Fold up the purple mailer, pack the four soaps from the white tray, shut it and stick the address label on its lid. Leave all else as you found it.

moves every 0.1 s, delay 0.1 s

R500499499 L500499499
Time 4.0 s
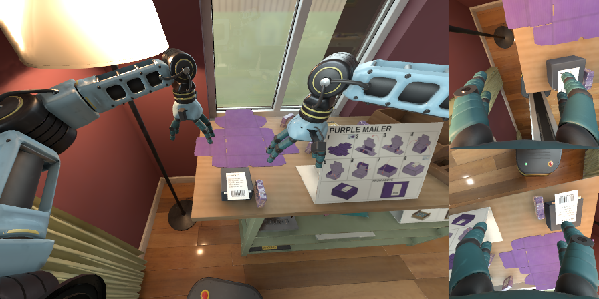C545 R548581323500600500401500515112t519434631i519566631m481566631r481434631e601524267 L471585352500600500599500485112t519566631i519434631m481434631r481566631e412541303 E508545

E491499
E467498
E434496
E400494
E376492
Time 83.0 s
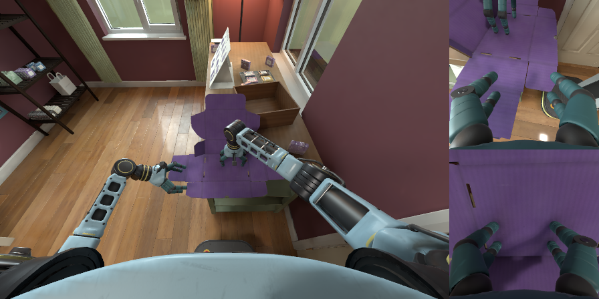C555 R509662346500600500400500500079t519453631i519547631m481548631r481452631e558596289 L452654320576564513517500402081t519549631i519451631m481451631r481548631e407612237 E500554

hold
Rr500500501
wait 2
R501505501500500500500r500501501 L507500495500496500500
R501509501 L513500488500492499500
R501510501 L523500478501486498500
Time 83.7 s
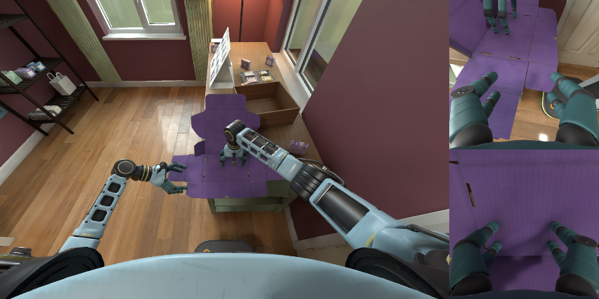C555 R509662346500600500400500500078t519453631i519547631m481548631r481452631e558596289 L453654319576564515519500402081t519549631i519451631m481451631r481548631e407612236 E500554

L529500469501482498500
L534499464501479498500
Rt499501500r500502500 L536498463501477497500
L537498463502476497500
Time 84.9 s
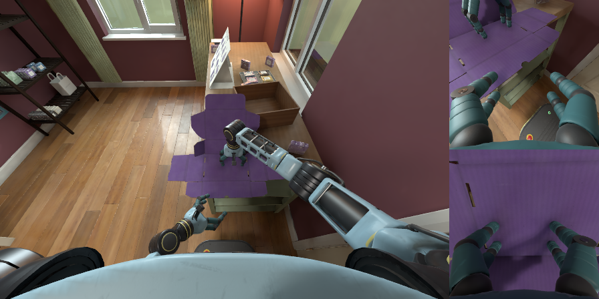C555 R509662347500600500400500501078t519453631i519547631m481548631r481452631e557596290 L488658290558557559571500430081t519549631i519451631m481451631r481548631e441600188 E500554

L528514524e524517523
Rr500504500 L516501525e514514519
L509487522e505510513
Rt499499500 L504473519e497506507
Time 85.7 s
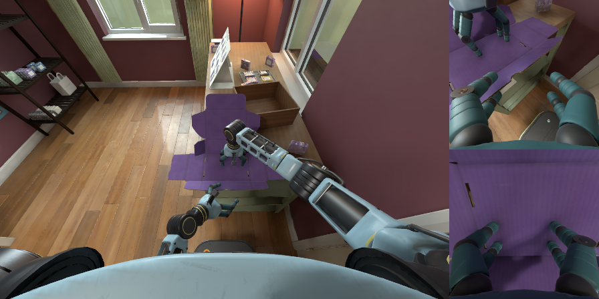C555 R509662347500600500400500501078t518453631i519547631m481547632r481454631e558596289 L499653301557558558572499430081t519549631i519451631m481453631r481548631e450606196 E500554

L499477540e500521534
L499487544m500496500e495523541
L499496545e494522544
L499504540m500494500e496518539
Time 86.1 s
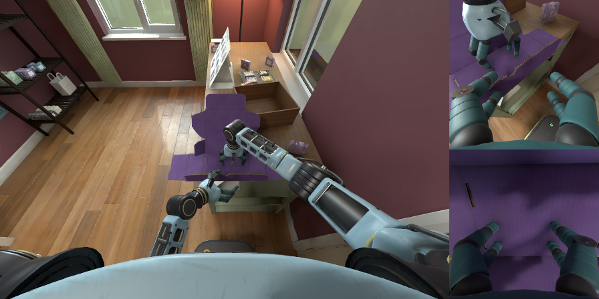C555 R509662347500600500400500501078t518453631i519547631m481547631r481454631e557596289 L499646313558558558571499430081t519549631i519451631m481454631r481548631e450612206 E500554

Rt500499500 L499507532m500493499
Rr500500501 L499506521
Rm500500501 Lm500492499
L499502505m500492499
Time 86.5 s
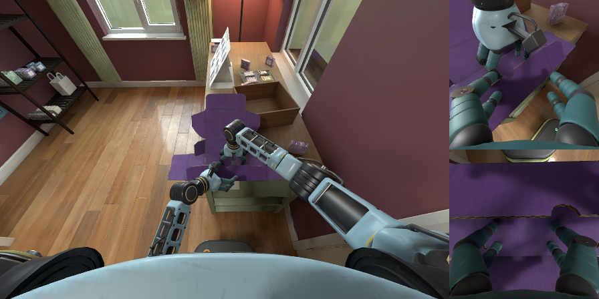C555 R509662347500600500400500501078t518452631i519547631m481547631r481453631e557596289 L499647322558558558571499430081t519549631i519451631m481453631r481548631e449617216 E500554

Rt500500501 Lm500492499
hold
Ri500502500 Lm500492499
L499500495
L498497484
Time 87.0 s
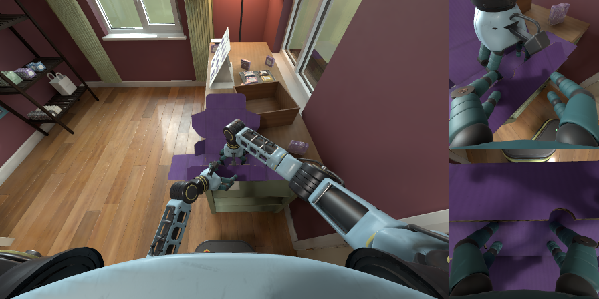C555 R509662347500600500400500501078t518453631i519547631m481547631r481453631e557596289 L499647323557557558571500430081t519549631i519451631m481452631r481548631e449617217 E500554

Rr500499500 L495495470
Rt500500499 L491494457m500496499
L485496450m500498499
L477500449
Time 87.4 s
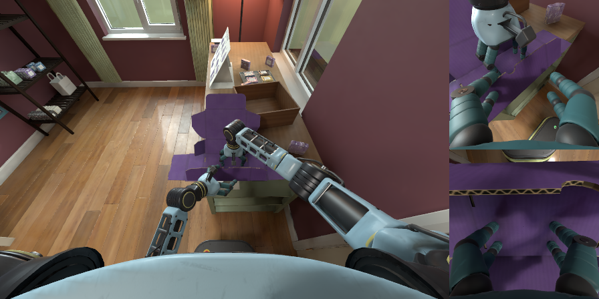C555 R509662347500600500400500501078t518453631i519547631m481547631r481453631e557596289 L498646315557558558571500430081t519549631i519451631m481447631r481548631e447615210 E500554

L468505453m500501500
L459508460m500504501
Rt500500501 L452510468m500505501
Ri500502501r500498501 L448511476500501500500
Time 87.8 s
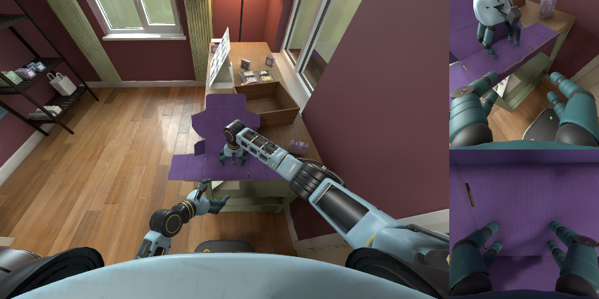C555 R509662347500600501400500501079t518453631i519547631m481547631r481453631e558596289 L488646300557558558571500430081t519549631i519451631m481447630r481548631e436606195 E500554

L447513486500503500500
L448515496500505500500
Rr500498500 L450516504500506500500
L454516509500506500500
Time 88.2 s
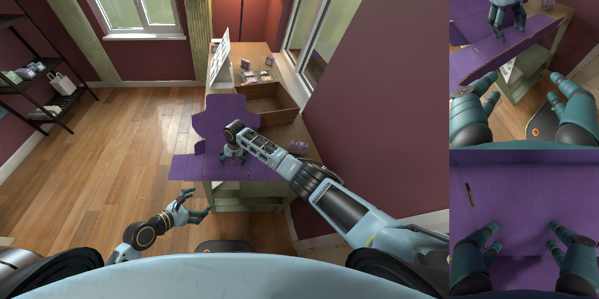C555 R509662347500600500400500501079t518452631i519547631m481547631r481453631e558596289 L472650293559557557569500428081t519549631i519451631m481451631r481548631e416599193 E500554

Rt501501500i500503500 L467513510500505500500
L486509509500504501500
Rm500501500 L505506512
L517503518
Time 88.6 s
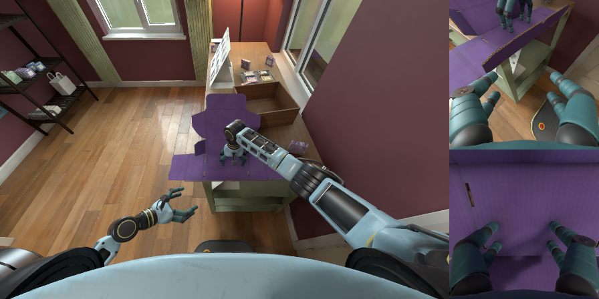C555 R509662347500600500400500501079t519452631i519547631m481547631r481453631e558596289 L460655296563557553565500424081t519549631i519451631m481451631r481548631e402595200 E500554

Rt500501500m500501499 L519502528
Ri500503500 L515500540
L514500547
Ri500503500 L519500549
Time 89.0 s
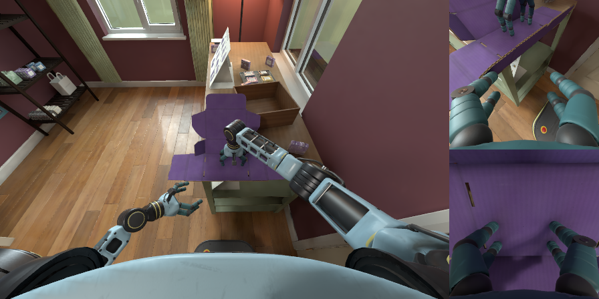C555 R509662347500600500400500500079t519453631i519547631m481548631r481453631e558596289 L465656303563557552564500423081t519549631i519451631m481451631r481548631e405603206 E500554

L528500543
Ri500504500 L539500532
L542499520
L539499509
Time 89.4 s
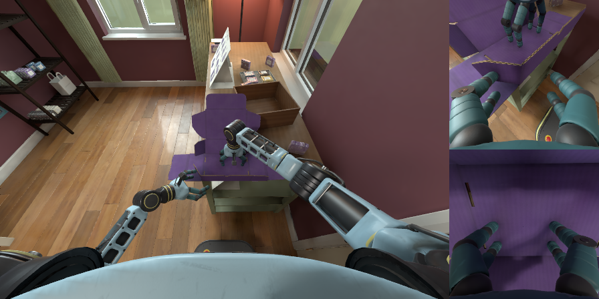C555 R509662347500600500400500500079t519452631i519547631m481548630r481453631e558596289 L471656316563557552564500423081t519549631i519451631m481451631r481548631e412612218 E500554

L523498501
Rt500501501m500500501 L501496497
L478493494
L460489492
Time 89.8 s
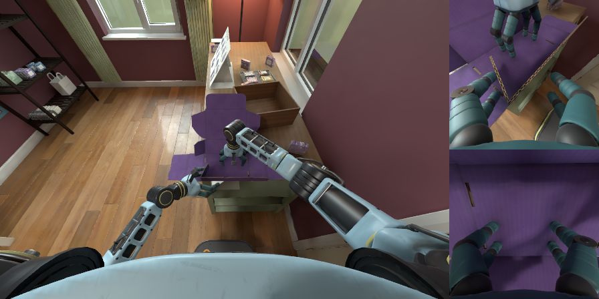C555 R509662346500600500400500500079t519453631i519547631m481548631r481453631e557596289 L481655318563558553564500423082t519549631i519450631m481451631r481548631e418615219 E500554

Rm500499500 L449487493499503500500t500512500i500488500m500488500r500512500e460479493
Rr500498500 L443484496499508501500t500516500i500482500m500483500r500518500e453475502
Rt499501500 L443484503499515501500t500514500i500485500e452475515
L447484510499520502500t500508500
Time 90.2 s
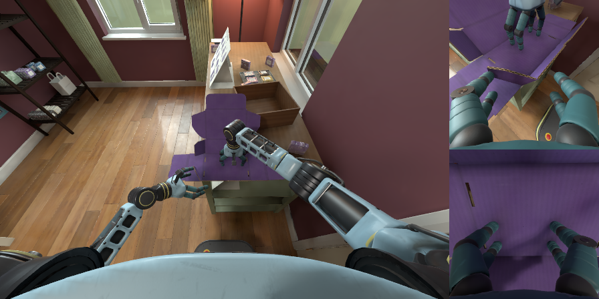C555 R509662347500600500400500500079t519452631i519548631m481548631r481453631e558596289 L466651316564558550562500421101t519559632i519441631m481442631r481557632e407609217 E500554

L458488520499523502500t500503500
Rr500498500 L473493529499524503500
Rm500499501 L487498537499524503500
Ri500503501 L496501541499524503500
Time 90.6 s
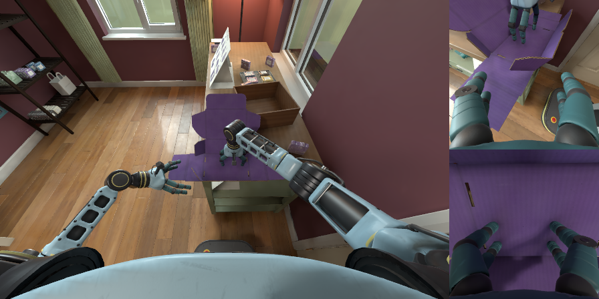C555 R509662347500600500400500500079t518452631i519547631m481548631r481453631e558596289 L452647320573560533542500409112t519566631i519434631m481434631r481567631e396604229 E500554

Rt500502501 L501503543499524503500
L503504543499524503500
L509506539500521503500
Rt500502500 L519510531500516503500
